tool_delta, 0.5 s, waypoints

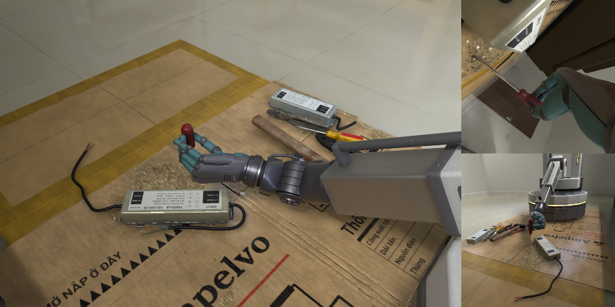R -86 505 569, -58 -17 80, -82 7 -58, 17, tips 12 29 125, 23 62 123, 6 62 127, -13 62 119, -27 82 106. Camera 655, 0 68 73, 100 0 0

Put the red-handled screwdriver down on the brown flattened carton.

R503500500500501500532t497468496i500500500m500501500r500499500l500499500
